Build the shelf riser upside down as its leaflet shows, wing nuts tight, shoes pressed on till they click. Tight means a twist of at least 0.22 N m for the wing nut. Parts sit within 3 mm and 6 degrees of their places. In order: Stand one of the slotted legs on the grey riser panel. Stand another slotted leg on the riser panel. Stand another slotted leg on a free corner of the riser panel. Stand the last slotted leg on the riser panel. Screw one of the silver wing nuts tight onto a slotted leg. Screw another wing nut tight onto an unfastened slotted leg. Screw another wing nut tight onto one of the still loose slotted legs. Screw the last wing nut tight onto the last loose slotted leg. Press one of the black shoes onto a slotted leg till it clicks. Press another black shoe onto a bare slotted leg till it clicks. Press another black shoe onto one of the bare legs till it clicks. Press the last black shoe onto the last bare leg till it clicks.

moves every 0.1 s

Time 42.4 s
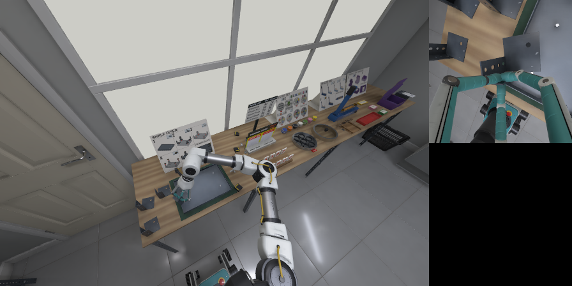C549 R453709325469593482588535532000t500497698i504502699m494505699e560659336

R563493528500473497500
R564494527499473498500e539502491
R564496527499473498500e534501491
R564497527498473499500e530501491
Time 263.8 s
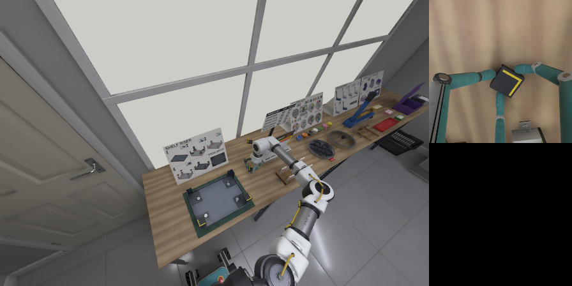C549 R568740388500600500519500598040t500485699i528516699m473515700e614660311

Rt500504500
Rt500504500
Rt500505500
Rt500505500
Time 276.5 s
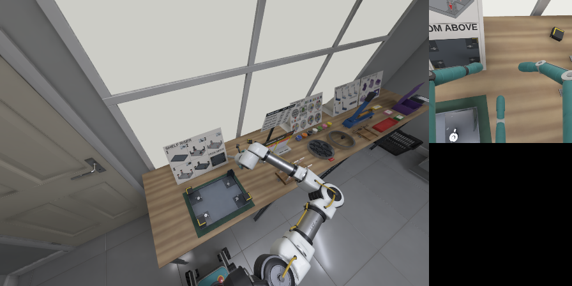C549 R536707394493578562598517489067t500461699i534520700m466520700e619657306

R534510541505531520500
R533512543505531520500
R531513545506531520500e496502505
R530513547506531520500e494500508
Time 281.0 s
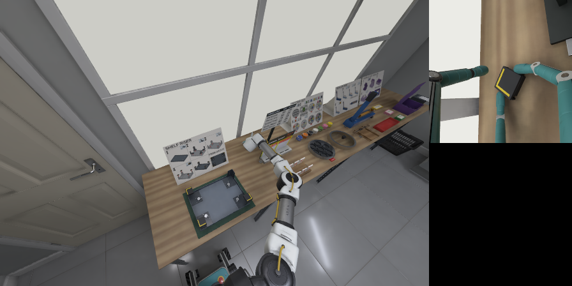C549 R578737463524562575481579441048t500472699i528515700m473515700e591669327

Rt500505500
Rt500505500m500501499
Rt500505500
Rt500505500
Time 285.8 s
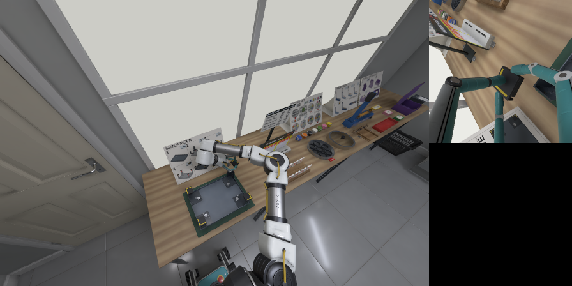C549 R533706383570563533441578477027t500503696i524512699m474512699e567638334

R476499458500514498500i479495494m522495494
R484511473500510499500t500503499e467480498
R492519485e476488499
R497516494500502500500
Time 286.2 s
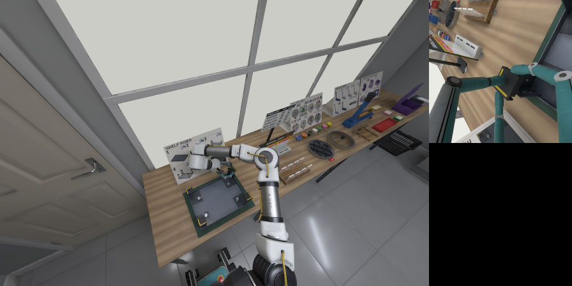C549 R529709373574562526441579483027t500503696i524512699m474512699e555630334

hold
hold
hold
hold
Rm522496494
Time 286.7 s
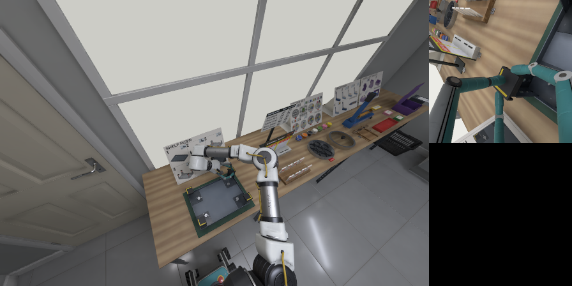C549 R529711373575562525440579483027t500503696i524512699m474512699e554630334

hold
R500499499t500502499
hold
hold
R499502499500500498500
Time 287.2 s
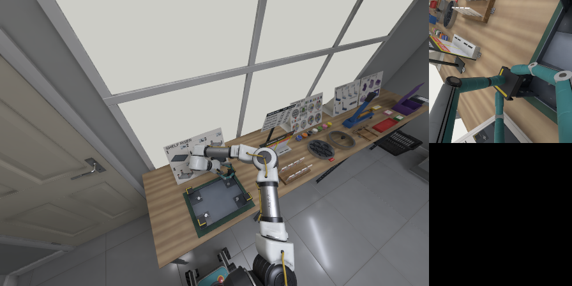C549 R529711373574562525440579483027t500503696i524512699m474513699e554630334

R499505499500500496500
R499506499
R499506499
R499505499
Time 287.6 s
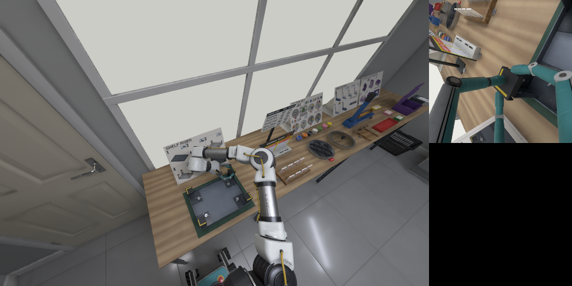C549 R529713373577559525443581483027t500503696i524512699m474513699e551631334

R500505499
R499503499
Ri479496494
hold
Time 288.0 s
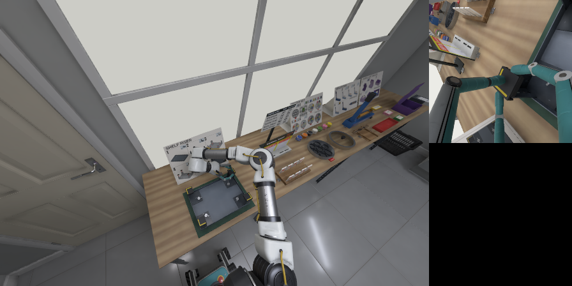C549 R529715373577559525443581483027t500503696i524512699m474513699e551632335

hold
R500502498t500510495i469490489m532490489
R500506498t500516492i461486485m540486485
R500509499i460485484m541485484
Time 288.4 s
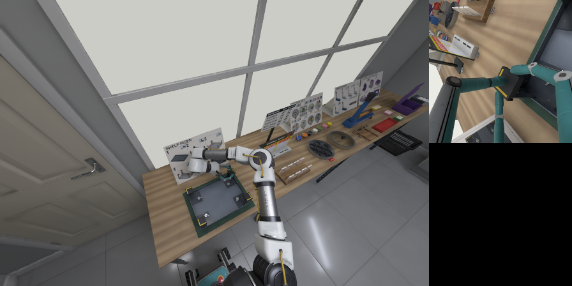C549 R529716373577559525443581483027t500505695i524511698m474512699e551633335

R499510499
R500510499
Rt500515493i461488484
Rt500520490i464485485m537484485
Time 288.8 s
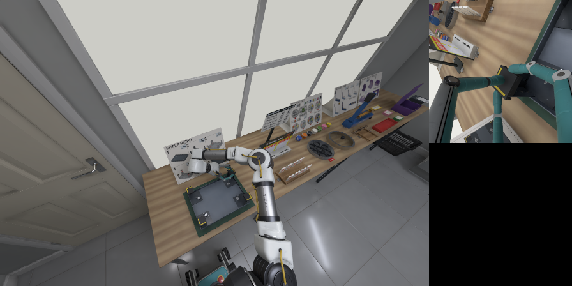C549 R528717374577559525443581484023t500501695i524508698m474509698e550634336

hold
hold
R502502499
R502498499
R502495499
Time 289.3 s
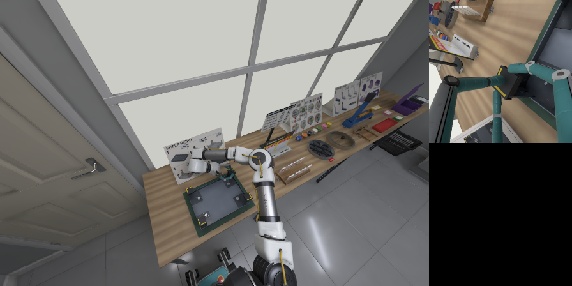C549 R529717374577559525443581483023t500502694i524506698m474508698e551634336

R501492499
R500493498t500517493m537483485
Rt500512495i471492489m537482484
Rt500510498i487498497m515495495
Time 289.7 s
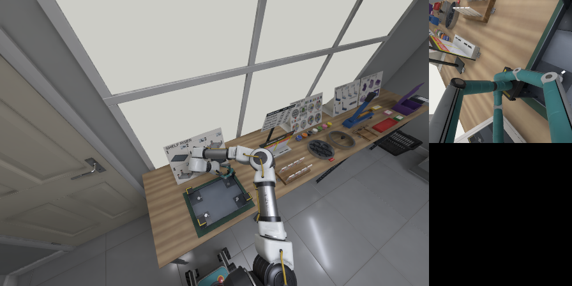C549 R529715374576559525443580483005t500515690i502493689m496498691e551632335

Rt500505501i493503501m509500499
Rt500500503i502510505m501502502
Rt500495504i509514507m495505503
Rt500492505i513516507m491507504
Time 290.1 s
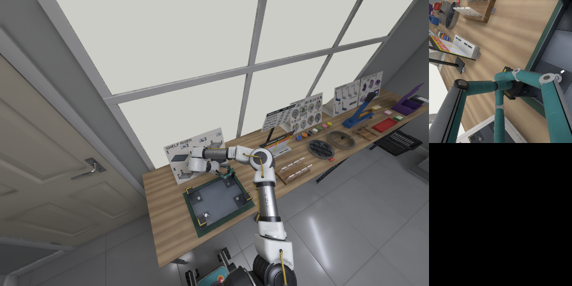C549 R528714373576559525443580483005t500515693i505499694m493501694e551632335

Ri509512505
hold
Ri498500500m502500500
R500499499i497499500
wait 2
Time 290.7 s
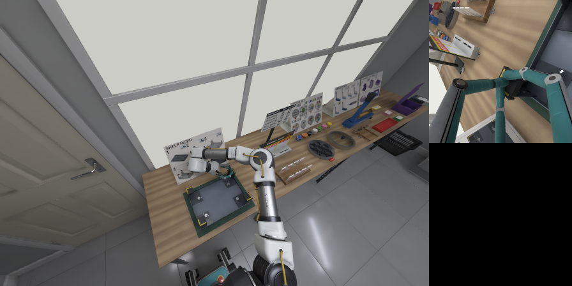C549 R528715373576559525443580483009t500509696i510504697m489506697e551632335

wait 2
R502482497499499501500
R505464495498496503500t500490502i503503500m496503501
R514450489495488507500t500465505i520513503m480512503
R524448482491479510500t500447505i534522503m466520503
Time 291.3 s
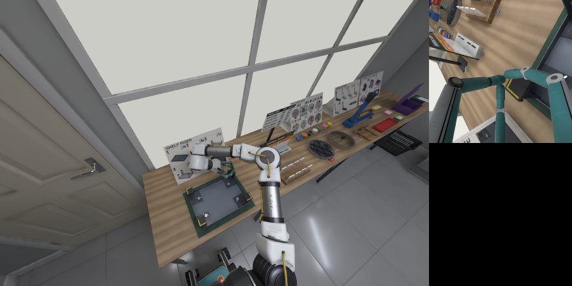C549 R531705372573563528441578477017t500494699i516509698m482510698e559626332

R531449478489472512500t500451500i533519501m469518501
R534451477490470513500t500470498i519511499
R534456476492468512500t500488498
R534463477495467510500
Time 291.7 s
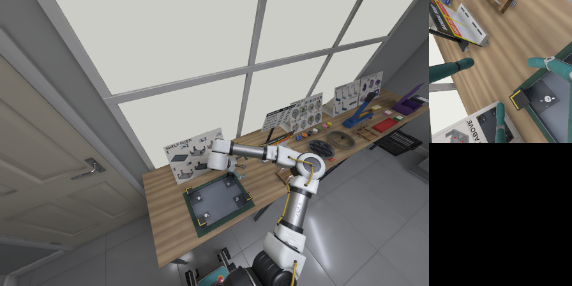C549 R540689366548577542444564447098t500444700i548528699m452528699e592622319

R534471477497466508500
R533478477500466507500
R533483477502466506500
R532486478505468505500
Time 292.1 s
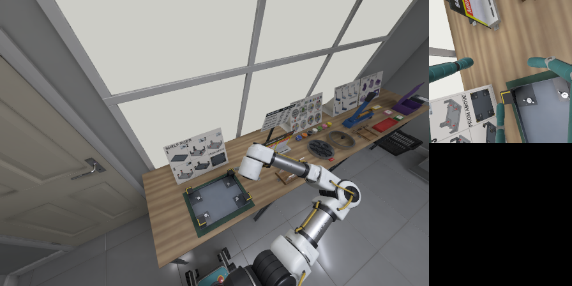C549 R550680359518581556466558426099t500444699i548528699m452528699e621641300

R522491485504478502500
R510496492
R500498498
hold
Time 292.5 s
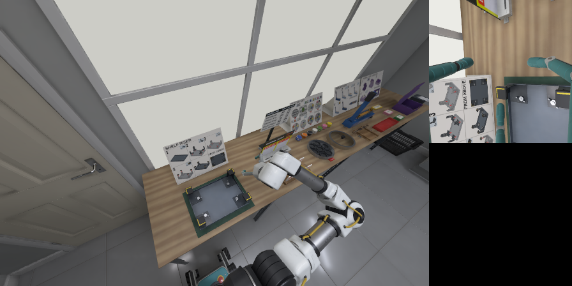C549 R555678356505579561480560423099t500444699i548528699m452528699e629656291

hold
hold
hold
hold
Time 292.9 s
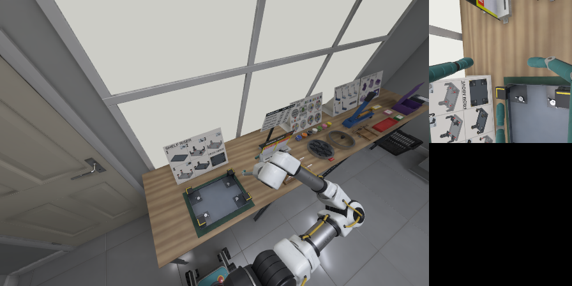C549 R555678356505579561480560423099t500444699i548528699m452528699e629656291

hold
hold
hold
hold
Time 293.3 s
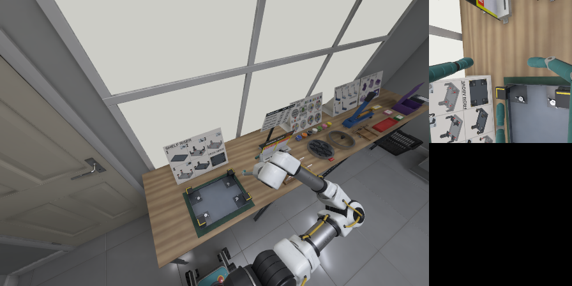C549 R555678356505579560480560423099t500444699i548528699m452528699e629656291

hold
hold
hold
hold
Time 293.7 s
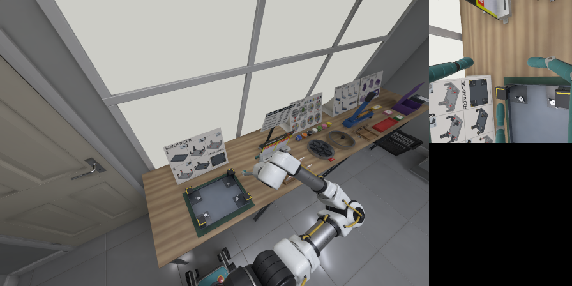C549 R555678356505579560480560423099t500444699i548528699m452528699e629656291

done
